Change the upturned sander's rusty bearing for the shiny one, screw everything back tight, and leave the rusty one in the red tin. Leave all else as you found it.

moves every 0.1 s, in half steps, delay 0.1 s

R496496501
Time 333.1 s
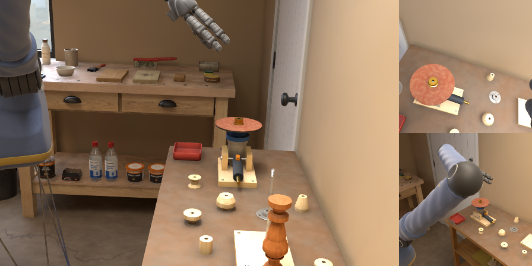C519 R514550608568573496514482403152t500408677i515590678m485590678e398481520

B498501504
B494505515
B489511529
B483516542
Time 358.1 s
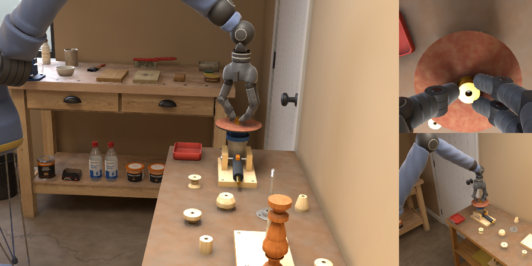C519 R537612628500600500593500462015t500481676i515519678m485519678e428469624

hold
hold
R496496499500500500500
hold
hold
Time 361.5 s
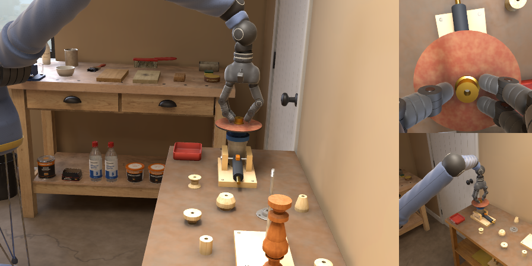C519 R538611627500600500405500532030t500473676i515525678m485526678e437494583

R496498499500604500500
R496498499500602500500
R496496499502600500500
R494496497502598500500
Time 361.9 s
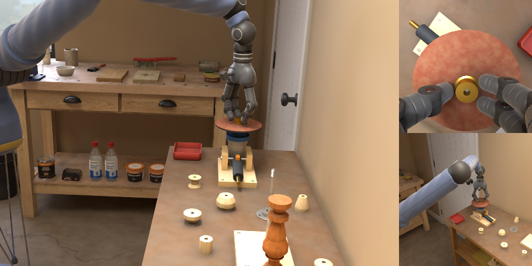C519 R538611627500600500454500589030t500473676i515525678m485526678e439503576

R494496499500598500500
R494498501500596500500
R494498503500592500500
R496496501500588500500e510512503
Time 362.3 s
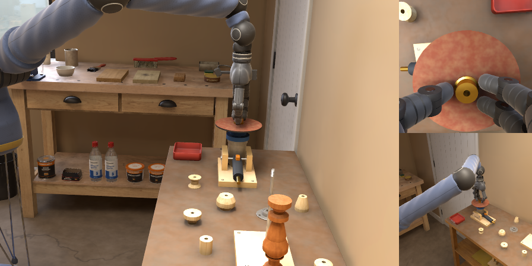C519 R537611627500600500524500597030t500473676i515525678m485526678e442511571

R496496499502586500500e504492513
R494496501502586500500
R494496501502586500500e510518497
R496498501500586500500e507500507
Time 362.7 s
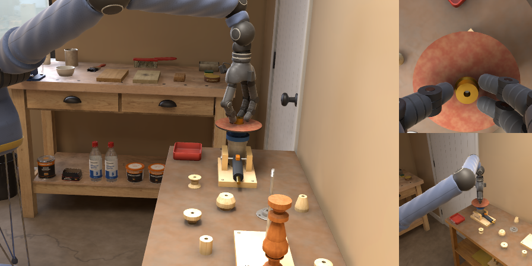C519 R536611627500600500578500562030t500473676i515525678m485526678e442512571

R496498501500588500500e507500507
R495496503502588500500
R496496501502586500500e505506505
R498496500500588500500e505496511
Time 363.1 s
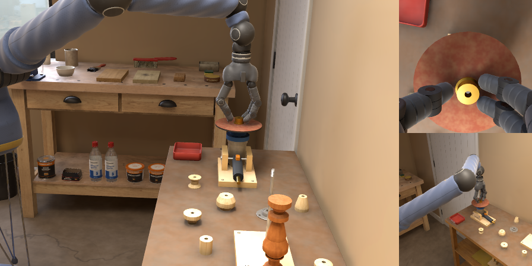C519 R536611628500600500600500502030t500473676i515525678m485526678e442514570

R496494501500594500500
R495496503502586498500
R498500500500550500500
R498498500
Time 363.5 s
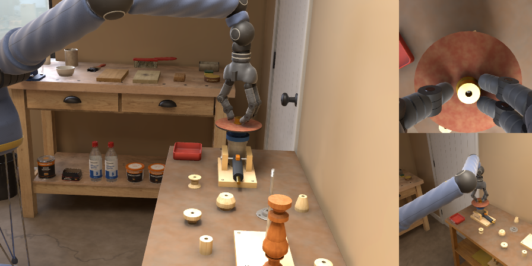C519 R536611628500600500582500443030t500473676i515525678m485526678e443515569

R498496502500500500500
hold
hold
Rt500504500i500495500m500495500e501490510
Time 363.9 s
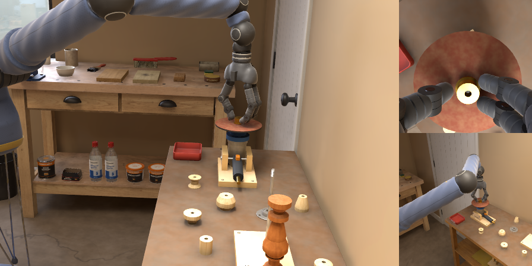C519 R536611628500600500581500442030t500473676i515525678m485526678e443516570

Re498480514
R496494499500498500500t500504500i500495500m500495500e498480514
Rt500504500i500495500m500495500e499488510
R496496499500498500500t500504500i500495500m500499500
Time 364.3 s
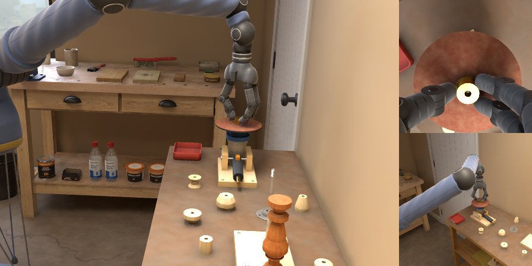C519 R537611628499600500582500442021t500477676i515521678m485522678e442512572

R496496499500496498500t500504501i500499500e510518497
Rt500503499i500496499m500496499
R496498499500492500500t500510495i500490496m500489496
R496498499500458500500t500517492i500484494m500484494
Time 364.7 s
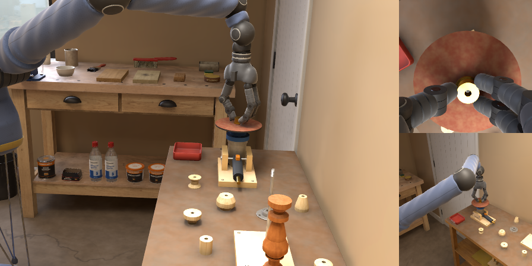C519 R537611628500600500583500444018t500479677i515520679m485521679e442512571

R496496499500422500500t500519491i500483493m500484494
R494494499498404500500
R496494497498402500500
R496494497500400500500e495468523
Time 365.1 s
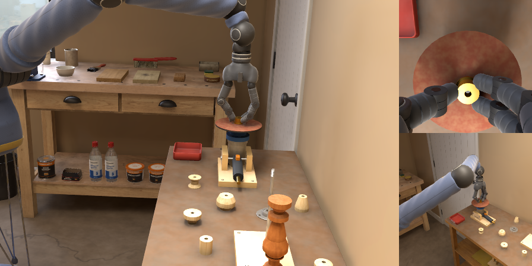C519 R536611627500600499600500498016t500481676i515519678m485519678e441508573

R496494497500398500500
R496494497500396500500
R498494500500396500500
R498494500498396500500e497466538
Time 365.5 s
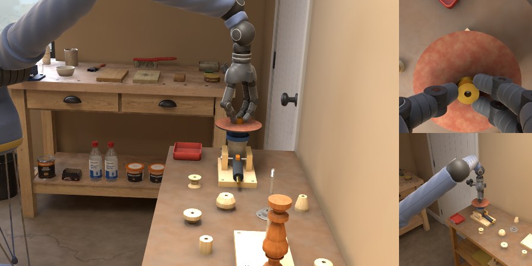C519 R537611627500600500574500567016t500480676i515518678m485519678e438500577

R498494500498396500500
R498494500500396500500e496464544
R498494500500394500500
R498494500498392498500
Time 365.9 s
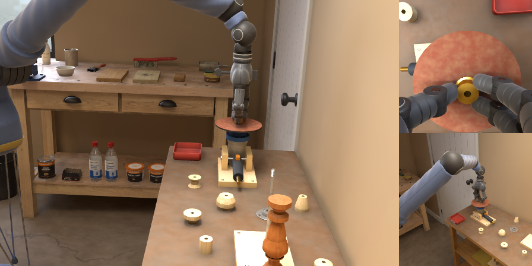C519 R537612627500600500506500600016t500480676i515518678m485519678e436492585

R498494502498392498500
R498494502500392500500
R498494502500392500500
R497492504500392500500e498470558
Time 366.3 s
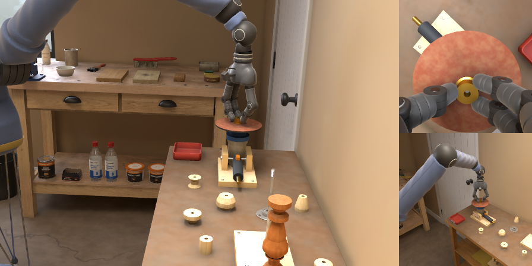C519 R538612627499600500432499573016t500480676i515518678m485518678e433484594

R495492503498390498500e499470563
R495492503498390498500e500474559
R495492503500392498500e502480555
R495492503500392500500e502482557
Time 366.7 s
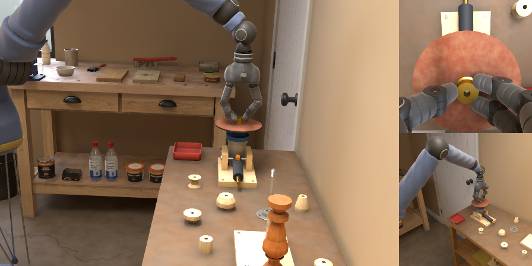C519 R538612627500600499400500501016t500480676i515518678m485518678e431476607

R495492503500392498500e504486557
R494492503500394498500
R494492503500398500500
R494492503500402500500e509498538
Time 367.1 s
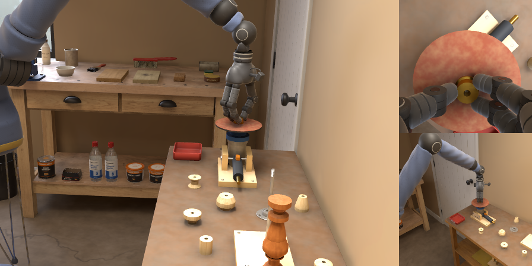C519 R538612628500600499429499429016t500480676i515518678m485518678e430471619

R494492503502406498500e508504513
R492492501502406498500e508508497
R494492501500406500500e511510493
R494492501500406500500e513510492
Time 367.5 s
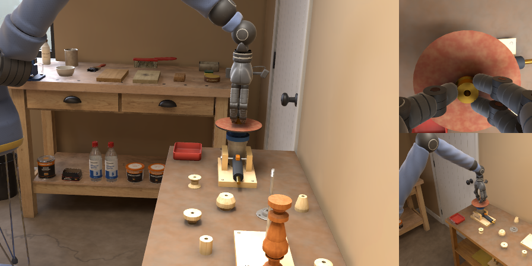C519 R538612628500600500493500400016t500480676i515518678m485518678e429469625

R494492501502406500500e511510493
R494492501502406500500e511510493
R494492501500406500500e511510493
R494490501500406500500e509510491
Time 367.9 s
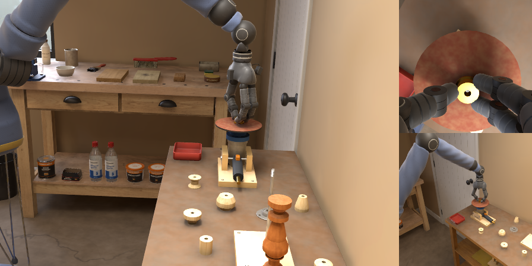C519 R537611628500600500559500419016t500480676i515519678m485519678e429469625

R494488501500408500500e509510491
R496490499500436500500e511510493
Re513510496
hold
